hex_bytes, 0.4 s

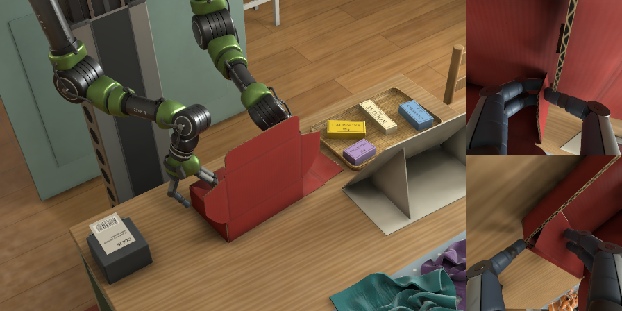R -173 1242 1173, 29 94 -18, 96 -29 4, 60, tips 0 -37 142, 12 38 144, -12 42 146. L 56 1267 1252, -6 97 -25, 78 20 59, 0, tips 0 6 126, 12 -9 130, -12 -6 129. Base. Camera 1293, -5 68 73, 100 7 0

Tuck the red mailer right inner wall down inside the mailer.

82482B8337E07E35DD88D8008008008007F27F4800800800800800800800800800FFF800800800800800800800800800800800800
